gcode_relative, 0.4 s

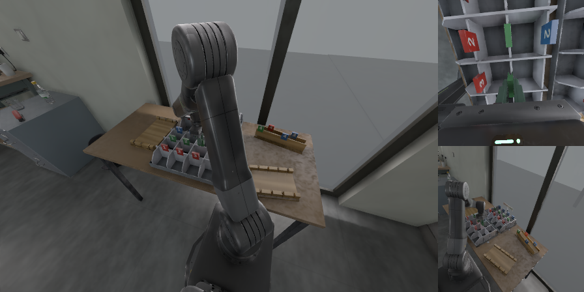R 419 311 131, 0 0 -100, 100 2 0, 10. Base. Head 19 46. Camera -93 28 690, 66 23 -72, 33 -95 0

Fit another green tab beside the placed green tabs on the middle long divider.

G91 G1 X1.4 Y-0.9 Z-3.4 A0.0 B0.0 C0.0 S0.3
